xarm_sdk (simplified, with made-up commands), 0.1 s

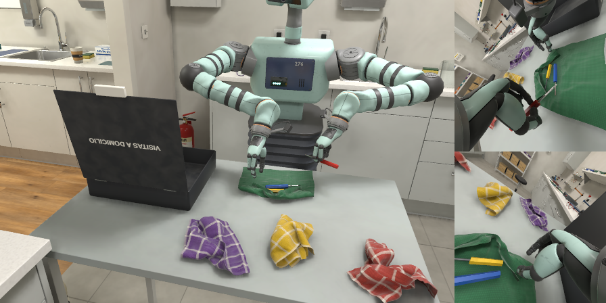R 537 -61 67, 6 12 -99, 91 -41 0, 15, tips 13 20 104, 13 59 105, 5 36 62. L 471 133 93, 0 0 -100, -85 53 0, 3, tips 16 -27 90, 16 -48 92, 5 -38 54. Base. Camera 1502 36 598, -88 -18 -43, -20 98 1
right.set_servo_cartesian([536.6, -60.6, 67.3, 179.8, -7.7, 65.9])
right.set_gripper_position(161)
right.move_thumb(12.9, 19.6, 104.2)
right.move_index(12.7, 58.8, 105.1)
right.move_middle(5.3, 36.2, 61.9)
left.set_servo_cartesian([471.0, 133.0, 92.6, 180.0, -0.1, -122.0])
left.set_gripper_position(28)
left.move_thumb(15.7, -27.5, 90.4)
left.move_index(16.2, -47.8, 92.3)
left.move_middle(5.3, -37.7, 54.3)
base.move(0.0, 0.0, 0.0)

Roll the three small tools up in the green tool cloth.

right.set_servo_cartesian([527.0, -67.7, 62.6, 176.5, -3.6, 60.8])
right.set_gripper_position(163)
right.move_thumb(12.8, 19.5, 104.2)
right.move_index(12.6, 58.7, 105.1)
right.move_middle(5.2, 36.2, 62.1)
left.set_servo_cartesian([470.9, 132.9, 92.8, 180.0, -0.1, -122.0])
left.set_gripper_position(0)
left.move_thumb(15.8, -32.3, 88.3)
left.move_index(16.7, -43.0, 89.7)
left.move_middle(5.3, -37.8, 54.3)
base.move(-0.2, 0.1, 0.0)
